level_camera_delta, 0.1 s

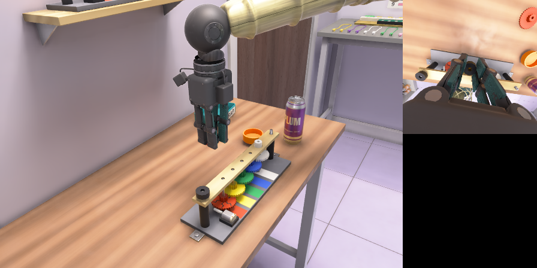R 5 347 592, 0 100 0, 70 0 71, 22. Camera 488, -3 50 87, 100 6 0

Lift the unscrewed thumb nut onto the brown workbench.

R458508474500518500478
